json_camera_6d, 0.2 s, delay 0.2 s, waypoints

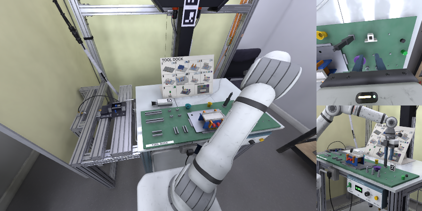R 546 -36 691, 1 76 65, 99 -12 12, 34. Camera 562, 0 -72 -69
{"arm": {"position": [0.546, -0.036, 0.691], "rotation": [-0.169, -0.641, 0.749, 0.986, -0.116, 0.124], "gripper": 0.034}}

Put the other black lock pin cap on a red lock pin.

{"arm": {"position": [0.656, -0.039, 0.705], "rotation": [-0.161, -0.867, 0.472, 0.986, -0.116, 0.123], "gripper": 0.034}}
